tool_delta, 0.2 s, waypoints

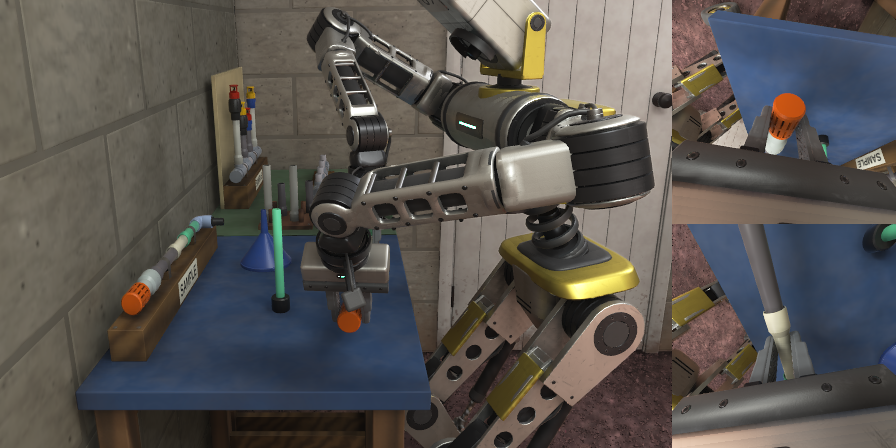R 52 381 1092, 0 100 0, -99 0 14, 18. L 15 381 817, 7 88 46, -99 0 13, 31. Base. Camera 472, -1 29 96, 100 2 0

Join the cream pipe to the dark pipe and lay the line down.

R506501499500502500482 L495499503501498500469 B500500500
